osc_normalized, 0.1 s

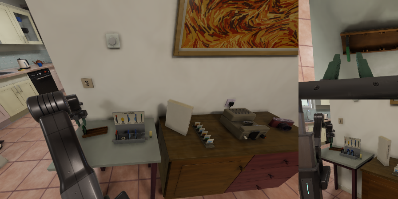R 720 -83 118, 0 0 -100, -46 -89 0, 32. Base. Camera -101 -62 679, 64 -60 -47, -68 -73 0

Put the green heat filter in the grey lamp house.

[-0.003, 0.002, -0.043, 0.000, 0.000, 0.000, 0.42, 0.000, 0.000, 0.000]
